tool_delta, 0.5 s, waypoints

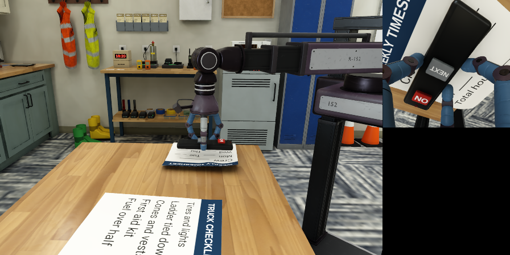R 41 312 821, 0 100 0, 6 0 100, 51, tips 0 -41 147, 25 16 145, -24 17 145. Camera 1260, 0 31 95, 100 -1 0

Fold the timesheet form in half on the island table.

R464483499500500500485t500524493i498484496m503483496
